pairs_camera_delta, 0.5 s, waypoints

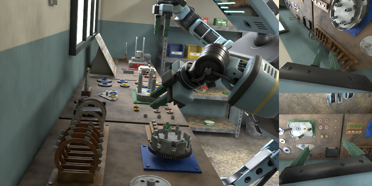R 95 -264 1418, -8 97 24, 27 25 -93, 110. L 44 18 893, -61 44 66, -4 82 -57, 24. Base. Camera 434, 8 -97 -24

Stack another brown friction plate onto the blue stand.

R: position x=+0 y=+0 z=+0 | L: position x=-60 y=+3 z=-4 rotation rx=-21.0 ry=-6.2 rz=+3.8 | base forward=+0 left=+0 turn_left=+0.0
